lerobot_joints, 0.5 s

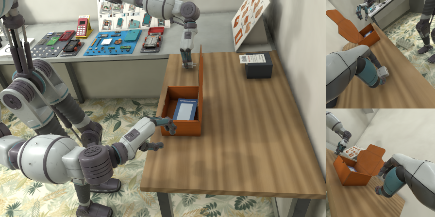R joints 1 19 18 103 98 -60 -76, 554 -304 874, 50 50 -71, 49 50 71, 39, tips 21 28 153, 30 87 155, 6 88 155. L joints 39 51 -42 87 93 -70 -78, 583 317 787, 0 -1 -100, 1 100 -1, 17, tips 21 -32 153, 23 -83 154, 9 -55 79. Torso joints 550. Base. Camera 717 -964 1531, -18 76 -62, 98 13 -11
{"right_j1.pos": 0.7, "right_j2.pos": 19.3, "right_j3.pos": 18.4, "right_j4.pos": 103.3, "right_j5.pos": 97.5, "right_j6.pos": -59.8, "right_j7.pos": -75.6, "right_grip.pos": 33, "right_thumb_x.pos": 21.2, "right_thumb_y.pos": 27.7, "right_thumb_z.pos": 152.8, "right_index_x.pos": 30.0, "right_index_y.pos": 87.4, "right_index_z.pos": 154.8, "right_middle_x.pos": 6.2, "right_middle_y.pos": 87.7, "right_middle_z.pos": 155.0, "left_j1.pos": 38.7, "left_j2.pos": 51.3, "left_j3.pos": -41.9, "left_j4.pos": 86.9, "left_j5.pos": 93.1, "left_j6.pos": -69.9, "left_j7.pos": -77.5, "left_grip.pos": 14, "left_thumb_x.pos": 21.3, "left_thumb_y.pos": -31.9, "left_thumb_z.pos": 152.7, "left_index_x.pos": 22.8, "left_index_y.pos": -82.7, "left_index_z.pos": 154.5, "left_middle_x.pos": 8.6, "left_middle_y.pos": -55.2, "left_middle_z.pos": 78.8, "t1.pos": 550.3, "forward.pos": 0.0, "left.pos": 0.0, "turn_left.pos": 0.0}

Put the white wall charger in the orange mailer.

{"right_j1.pos": 0.6, "right_j2.pos": 19.3, "right_j3.pos": 18.4, "right_j4.pos": 103.2, "right_j5.pos": 97.5, "right_j6.pos": -59.8, "right_j7.pos": -75.7, "right_grip.pos": 33, "right_thumb_x.pos": 21.6, "right_thumb_y.pos": 27.1, "right_thumb_z.pos": 152.9, "right_index_x.pos": 30.0, "right_index_y.pos": 87.6, "right_index_z.pos": 154.8, "right_middle_x.pos": 6.3, "right_middle_y.pos": 87.6, "right_middle_z.pos": 155.0, "left_j1.pos": 38.1, "left_j2.pos": 55.6, "left_j3.pos": -39.2, "left_j4.pos": 101.0, "left_j5.pos": 88.0, "left_j6.pos": -64.6, "left_j7.pos": -53.4, "left_grip.pos": 1, "left_thumb_x.pos": 22.5, "left_thumb_y.pos": -45.7, "left_thumb_z.pos": 149.8, "left_index_x.pos": 24.9, "left_index_y.pos": -68.2, "left_index_z.pos": 150.7, "left_middle_x.pos": 8.6, "left_middle_y.pos": -55.4, "left_middle_z.pos": 78.7, "t1.pos": 550.7, "forward.pos": 0.0, "left.pos": 0.0, "turn_left.pos": 0.0}
